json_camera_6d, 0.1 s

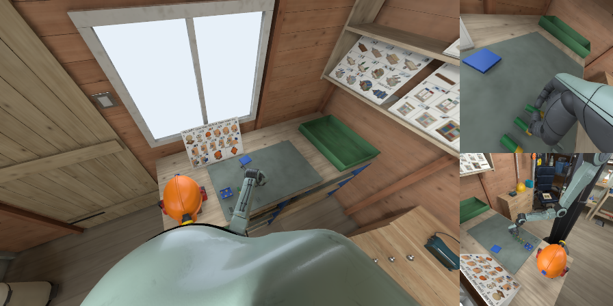R 169 203 1031, -19 60 77, 85 -30 44, 1, tips 22 41 129, 25 68 131, 8 53 77, -13 50 68. Base. Head -36 52. Camera 980, 0 -62 -78
{"arm": {"position": [0.169, 0.203, 1.031], "rotation": [-0.498, -0.738, 0.455, 0.847, -0.300, 0.440], "gripper": 0.001, "thumb": [0.022, 0.041, 0.129], "index": [0.025, 0.068, 0.131], "middle": [0.008, 0.053, 0.077], "ring": [-0.013, 0.050, 0.068]}, "base": [0.000, 0.000, 0.000], "head": [-0.626, 0.902]}

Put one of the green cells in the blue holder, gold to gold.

{"arm": {"position": [0.156, 0.198, 1.018], "rotation": [-0.680, -0.634, 0.370, 0.712, -0.447, 0.541], "gripper": 0.000, "thumb": [0.023, 0.046, 0.127], "index": [0.025, 0.063, 0.129], "middle": [0.008, 0.053, 0.076], "ring": [-0.013, 0.052, 0.067]}, "base": [0.000, 0.000, 0.000], "head": [-0.623, 0.902]}
